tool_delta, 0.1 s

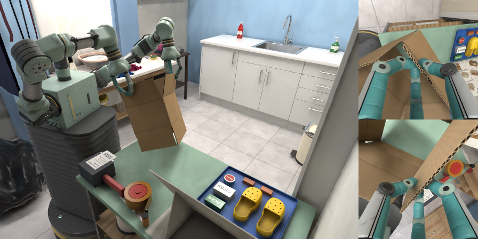R -213 407 935, 30 95 -8, -24 0 -97, 0, tips 0 -10 147, 6 5 146, -5 4 145. L -20 403 1128, 19 96 -20, 96 -23 -19, 3, tips 0 9 147, 11 -8 142, 0 -7 144. Base. Camera 1544, 1 50 87, 100 -1 0

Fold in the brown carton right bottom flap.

R519518519500502502501t500514493i484490489m514490489 L480527521501500503497t500487493i493505496m509511492 B500500500
